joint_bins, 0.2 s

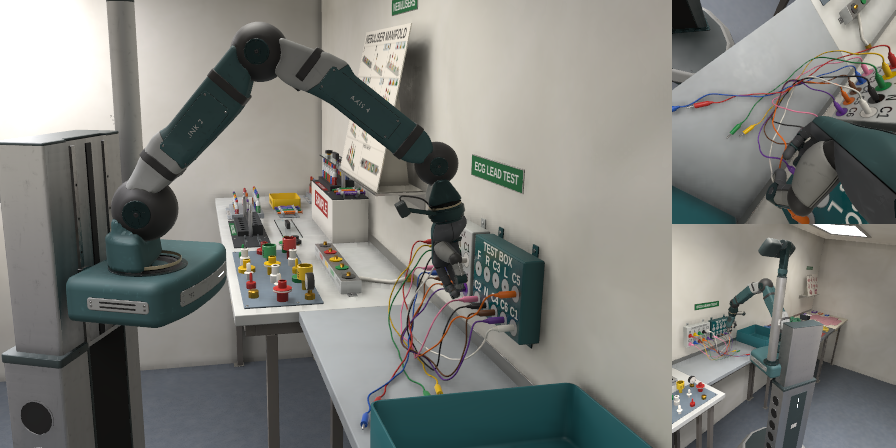R joints -12 32 96 39 -100, 614 84 188, 41 -52 -75, -16 77 -62, 9, tips 17 30 106, 18 64 108, 7 44 72. Torso joints 673. Base. Camera 652 -1091 575, -21 95 -22, 98 22 0

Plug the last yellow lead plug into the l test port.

130 118 147 110 153 32 128 128 128 128 128 128 128 128 129 128 128 128 128
